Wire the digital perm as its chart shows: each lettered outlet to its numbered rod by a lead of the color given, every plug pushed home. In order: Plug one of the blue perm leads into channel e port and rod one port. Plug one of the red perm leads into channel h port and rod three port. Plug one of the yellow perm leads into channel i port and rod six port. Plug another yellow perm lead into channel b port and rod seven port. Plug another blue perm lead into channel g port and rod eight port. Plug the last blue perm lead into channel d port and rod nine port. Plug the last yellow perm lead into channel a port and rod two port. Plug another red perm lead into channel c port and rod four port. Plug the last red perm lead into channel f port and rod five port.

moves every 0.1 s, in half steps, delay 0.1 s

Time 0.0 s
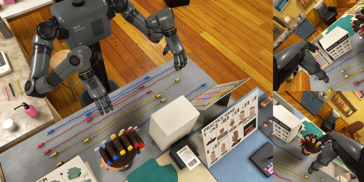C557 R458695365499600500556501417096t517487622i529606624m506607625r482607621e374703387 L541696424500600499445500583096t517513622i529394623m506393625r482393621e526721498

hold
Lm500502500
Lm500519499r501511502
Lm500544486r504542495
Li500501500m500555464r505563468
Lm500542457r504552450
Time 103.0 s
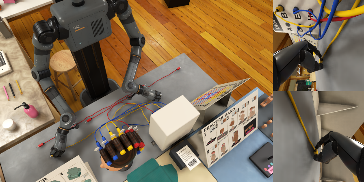C557 R375794332434565462534480408010t516527624i525563625m506544574r487540567e348744442 L530792427562566542431522569009t516471624i525435625m506456575r487460566e498746511

R500500500500502500500t500506500i499493500 L502498499500502500500t501495500i500505500
R500498500t500505500i499493500 Lt500496500i499505500
R500496500t500505498i499493497 L500498500t500495500i499505500
R500486500t502513495i499485493m500500498r500500497 L498490501t501492497i499508497m500500499r500500499e508496500
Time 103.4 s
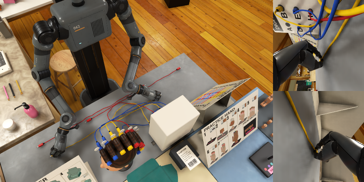C557 R375793332434565462533480408002t516532624i524557627m506544574r487540567e348744441 L531792427563566542431522569001t517466624i525440625m506456575r487460566e498746512

R503470503500496500500m500500497 L498480501t502484494i499515493m500500497r500500497
R516448512501490504500t503511497i499490496r500500497e477490506 L498474499500504500500t503477490i498522489
R529432525500484508500m500500497r500500497 L496468499500508500500t504478491i498521490m500500497r500500497
R547424545501478512500m500500497r500500497 L492458502500516500500i498521490m500500497r500500497
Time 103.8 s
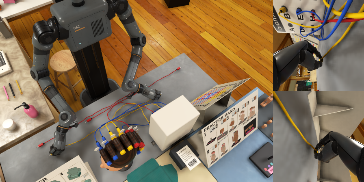C557 R377787333434564460537481409000t515533623i524555625m506544572r487540564e345743442 L530788427563566541432522570000t514463623i524442624m506456573r487460564e499745512

R562420562504474514500t503512496i499489495m500500497r500500497 L490446509500524500500t507480492m500500497r500500497
R571418572504472515500t504514496i499486494m500500497r500500497 L495436520500530500500i498522490m500500497r500500497
R573418574504472515500t504516495i499484493m500500497e482492509 L499428529501532502500
R575420571504472515500t504518494i498482492m500500497r500501497e487494499 L507422527501534502500t508480492m500500497r500499497
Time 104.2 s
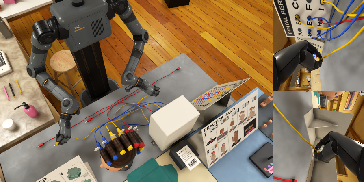C557 R389770345437559449554487417000t515533623i524556625m506544568r487540560e340741447 L529777428569566530444522580000t513462622i524442624m506456569r487460561e505743521

R578424568504472515500t505520493i499480490m500500497e498498492 L514422521500536500500
R582424567504470515500t505522492i498478489m500500497e510504483 L523420517500536500500m500500497
R586426566504470515500m500501498r500501499e522508475 L527422516500534500500t508480492m500500497r500499499e554432562
R589430563504472515500t506522492e538514465 L529420515500534500500
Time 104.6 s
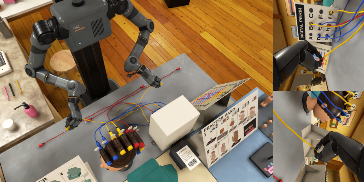C557 R406753359443554438572496431000t515534623i524555625m506544564r487541557e339741446 L532760433574566511467521592000t514463622i524442625m506456566r487459558e515733536

R594432560504472515500r500501499 L531422515500534500500
R600436556504472515500 L532430510501536502500
R603438553504470514500 L529440501501536502500
R606444548504470514500 L524462481500536500500
